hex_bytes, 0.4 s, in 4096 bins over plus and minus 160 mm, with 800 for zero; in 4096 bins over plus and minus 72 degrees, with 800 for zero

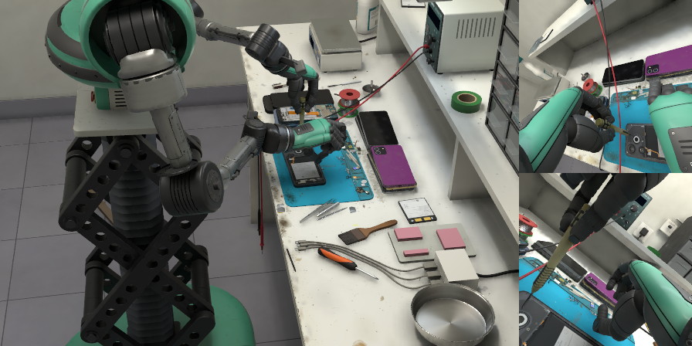R 161 1073 1592, 58 79 19, 75 -62 25, 15, tips 17 26 106, 17 68 108, 7 44 74, -10 40 66, -21 39 59. L 87 1002 1668, 0 100 1, -77 0 -64, 6, tips 15 -36 124, 23 -57 125, 6 -58 125, -10 -41 60, -22 -40 54. Base. Camera 1888, -1 58 81, 100 1 0

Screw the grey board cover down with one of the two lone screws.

800800800800800800D818008008008008008008008008008008008008008008007D17BE813800800800FFF800800800800800800800800800800800800800800800800800800
